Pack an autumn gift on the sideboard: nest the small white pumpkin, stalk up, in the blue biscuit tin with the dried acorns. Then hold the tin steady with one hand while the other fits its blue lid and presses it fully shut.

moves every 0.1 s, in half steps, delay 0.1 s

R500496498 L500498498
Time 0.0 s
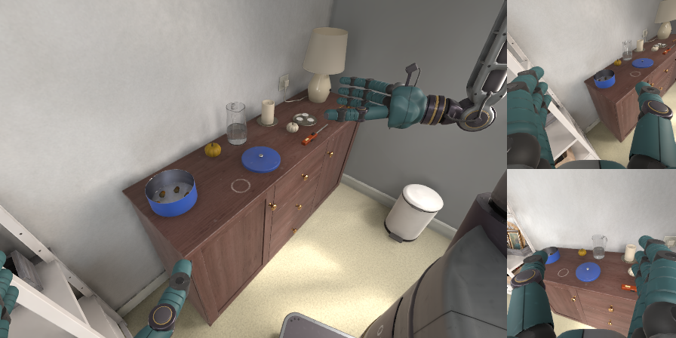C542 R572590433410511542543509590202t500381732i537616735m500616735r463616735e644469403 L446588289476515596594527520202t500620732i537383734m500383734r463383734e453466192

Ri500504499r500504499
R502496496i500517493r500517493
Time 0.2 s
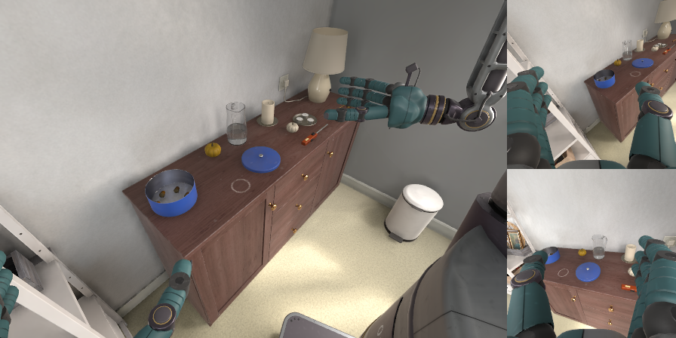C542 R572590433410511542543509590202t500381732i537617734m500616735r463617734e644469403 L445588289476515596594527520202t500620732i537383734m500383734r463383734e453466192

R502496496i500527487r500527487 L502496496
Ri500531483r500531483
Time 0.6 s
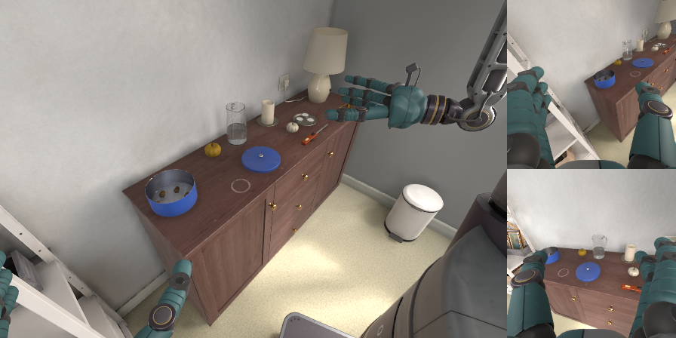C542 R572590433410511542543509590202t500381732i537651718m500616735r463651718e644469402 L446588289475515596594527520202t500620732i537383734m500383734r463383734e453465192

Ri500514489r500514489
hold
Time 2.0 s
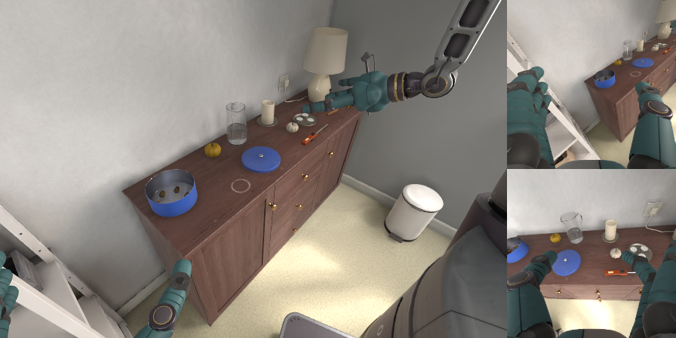C542 R564604462432549554567511574145t500406732i537663708m500580734r463663708e623451400 L445588289475515596594527520202t500620732i537383734m500383734r463383734e453466192

R482522560485518474500t500509500m500488500
R482522558487518474500t500509500m500488500
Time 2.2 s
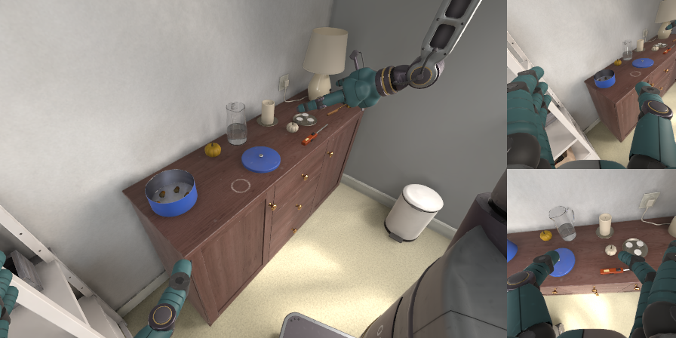C542 R562608469439558555572509569132t500411732i537663708m500572734r463663708e617448399 L445588289475515596594527520202t500620732i537383734m500383734r463383734e453465192

R482520558487518476500t500510499m500495500
R484520556487516478500t500510499m500495500
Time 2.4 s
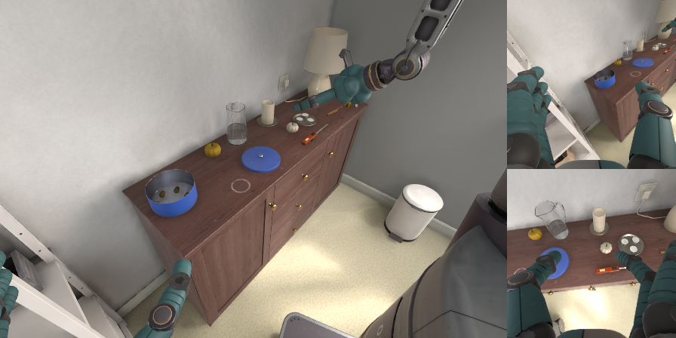C542 R560611475447565555576507565122t500416732i537663708m500566734r463663708e612447399 L445588289475515596594527520202t500620732i537383734m500383734r463383734e453465192

R487518552487516478500t500511500
R487516546487516478500t500511500
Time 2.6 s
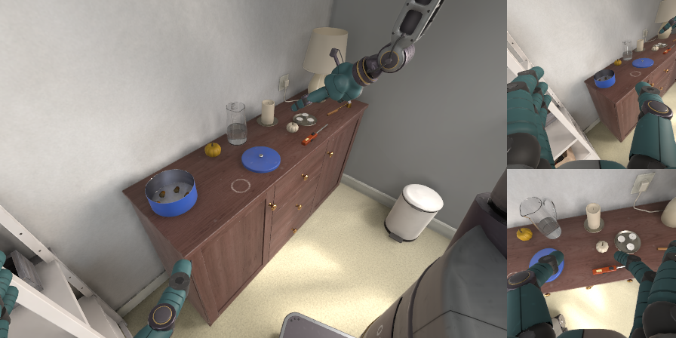C542 R559614481455571554580505560114t500422732i537663708m500565734r463663708e608446399 L445588289475515596594527520202t500620732i537383734m500383734r463383734e453465192

R487512538489516478500t500510500
R489512530489516478500t500499500m500498500
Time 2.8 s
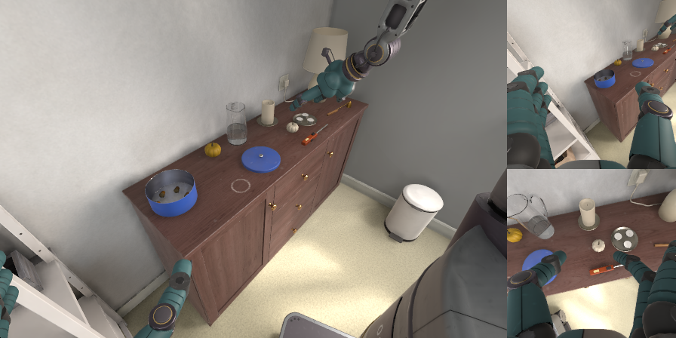C542 R558616485463577552583502556107t500429732i537663708m500564734r463663708e602446399 L445588289475515596594527520202t500620732i537383734m500383734r463383734e453465192

R489512524489514478500t500501500i500499500m500494500r500499500
R489518528491512482500t500503500i500502498m500499500r500502498
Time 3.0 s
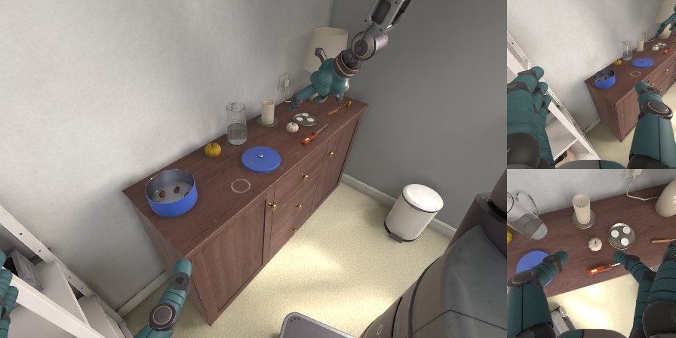C542 R557618487471582550586498552106t500428732i537661709m500562734r463661709e596446399 L445588289475515596594527520202t500620732i537383734m500383734r463383734e453465192

R489528536494508488500t500503500i500502498m500499500r500502498e422532516
R491540538496506492500t500506500i500503498m500496500r500503498e425544522
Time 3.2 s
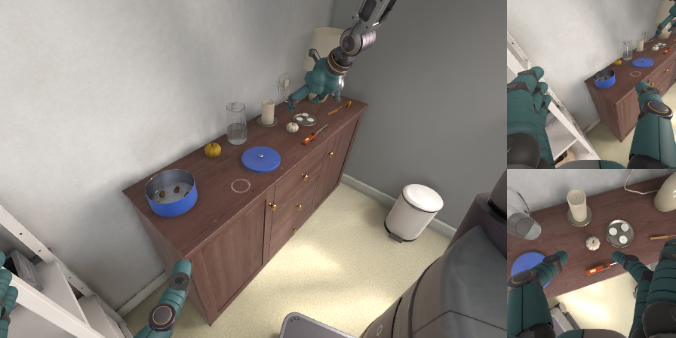C542 R556622491476584548587496549102t500431732i537660711m500561734r463660711e590448401 L445588289475515596594527520202t500620732i537383734m500383734r463383734e453465192

R491542536498504492500t500503500i500506495m500502500r500506495e431548522
R491540528498506492500i500504496m500503500r500504496e437548518
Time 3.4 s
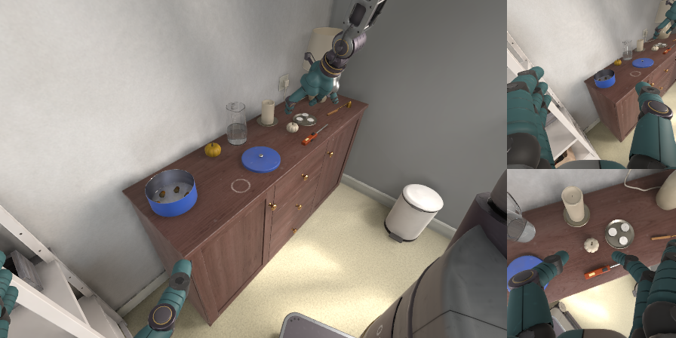C542 R555627495479586547588495548098t500433732i537661709m500559734r463661709e585453403 L445588289475515596594527520202t500620732i537383734m500383734r463383734e453465192

R491538522498506494500t500501500e440546514
R496536516498506494500
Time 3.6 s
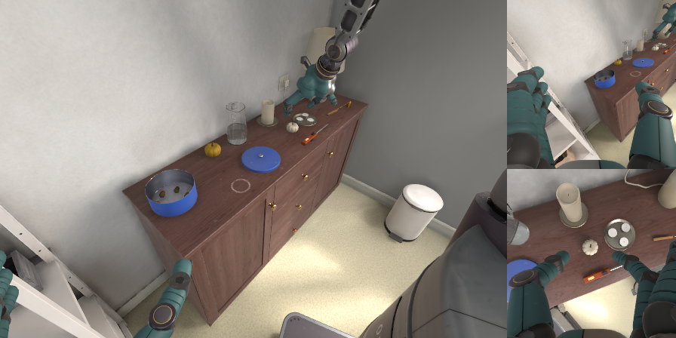C542 R554631498482587546588494546101t500433732i537664707m500562734r463664707e581458405 L445588289475515596594527520202t500620732i537383734m500383734r463383734e454465192

R498530512498504494500
R500520506
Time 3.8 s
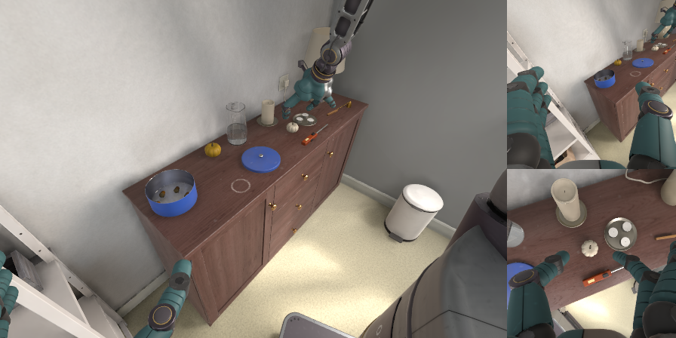C542 R553635499484588545589493545101t500433732i537664707m500563734r463664707e578461406 L445588289475515596594527520202t500620732i537383734m500383734r463383734e454465192

hold
R502496498502500498500
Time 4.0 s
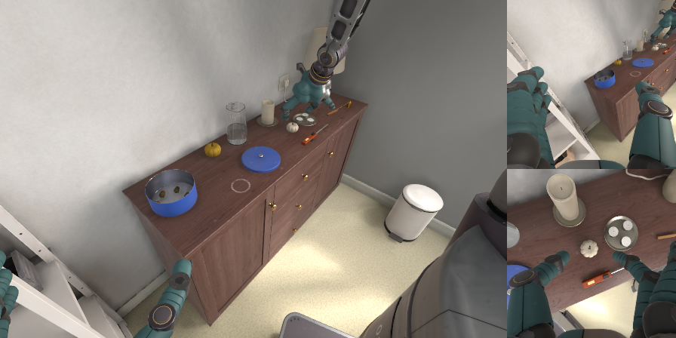C542 R553637500485588545589492545101t500434732i537664706m500563734r463664706e577463407 L446588289475515596594527520202t500620732i537383734m500383734r463383734e454465192

hold
hold
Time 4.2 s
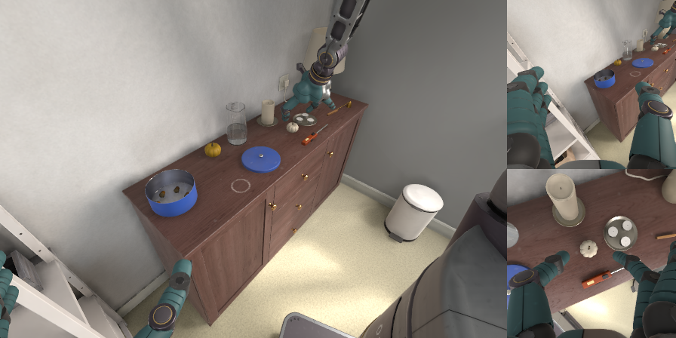C542 R553636500486588545589492545101t500434732i537664706m500563734r463664706e575462406 L446588289475515596594527520202t500620732i537383734m500383734r463383734e454465192

hold
hold
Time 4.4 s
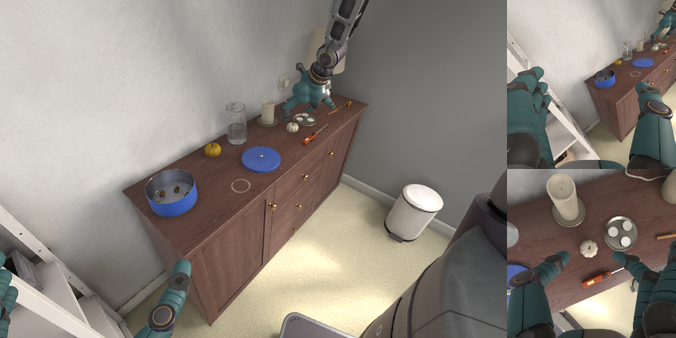C542 R553637500486588545589491545101t500434732i537664706m500563734r463664706e575462406 L445588289476515596594527520202t500620732i537383734m500383734r463383734e454465192

hold
R502492496
hold
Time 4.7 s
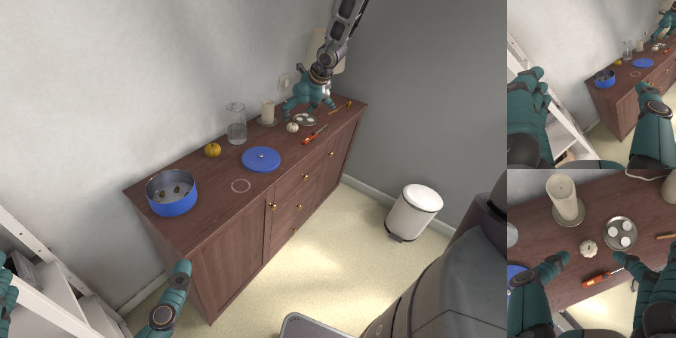C542 R553636500486588545589491545101t500434732i537664706m500563734r463664706e575462406 L445588289476515596594527520202t500620732i537383734m500383734r463383734e454465192

hold
hold
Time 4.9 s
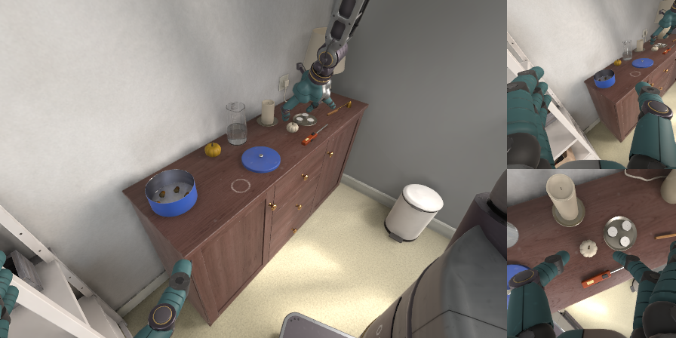C542 R553636500486588545589491545101t500434732i537664706m500563734r463664706e575462406 L445588289476515596594527520202t500620732i537383734m500383734r463383734e454465192

R502496498
Rt500502500m500498500
R500506502t500507500m500493500
R496522506t500512500m500488500
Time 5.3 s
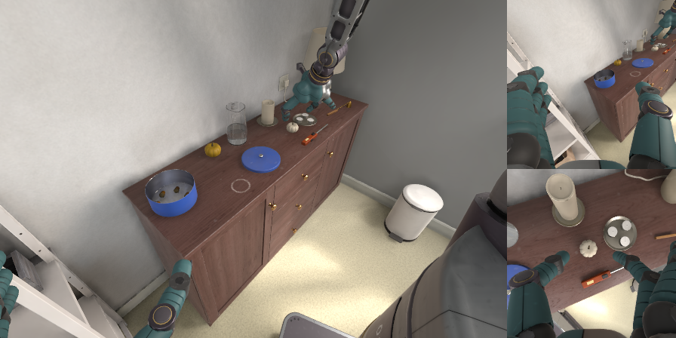C542 R553636500486588545589491545100t500434732i537664706m500562734r463664706e575463406 L445588289476515596594527520202t500620732i537383734m500383734r463383734e454465192

R492540510t500512500m500488500
R490548514t500502500i500499501m500498500r500499501
